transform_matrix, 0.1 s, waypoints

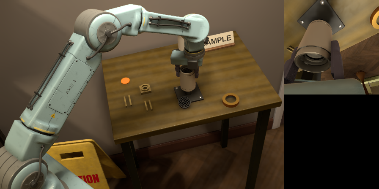R 688 -110 105, 0 0 -100, 41 -91 0, 52. Camera -33 -602 922, 48 51 -71, 63 -77 -13
matrix: 0.911 0.413 -0.004 0.688 0.413 -0.911 -0.003 -0.110 -0.005 0.002 -1.000 0.105; gripper: 0.052

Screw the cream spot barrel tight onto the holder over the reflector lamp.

matrix: 0.906 0.423 -0.012 0.688 0.423 -0.906 -0.005 -0.110 -0.013 0.000 -1.000 0.105; gripper: 0.066
